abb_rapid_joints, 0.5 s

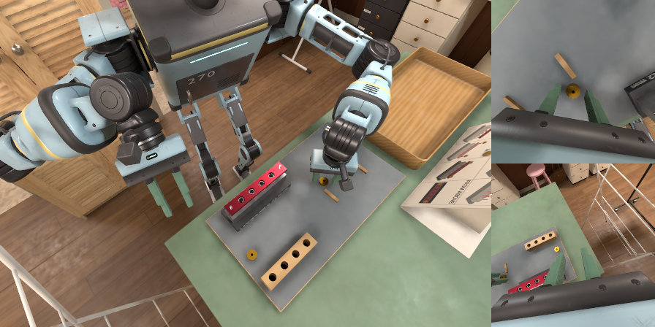R joints 121 55 -64 124 -112 96 62, 534 -250 268, 64 -1 -77, 0 -100 1, 31. L joints 107 29 -79 91 -102 95 25, 546 138 36, 0 1 -100, -58 -81 0, 46. Torso joints 361. Base. Camera 761 -202 702, -48 20 -85, 46 89 -5
T_ROB_R: MoveAbsJ [121.1,55.0,-64.4,124.0,-112.4,95.7,62.5], vmax, fine, tool0;
T_ROB_R: g_MoveTo 30.6;
T_ROB_L: MoveAbsJ [106.9,29.2,-79.2,91.3,-101.6,94.8,24.8], vmax, fine, tool0;
T_ROB_L: g_MoveTo 45.5;
Set_torso [361.3];
Set_base [0.0,0.0,0.0];

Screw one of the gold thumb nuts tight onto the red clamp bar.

T_ROB_L: MoveAbsJ [106.3,29.1,-79.6,91.0,-102.4,94.2,24.7], vmax, fine, tool0;
T_ROB_L: g_MoveTo 5.5;
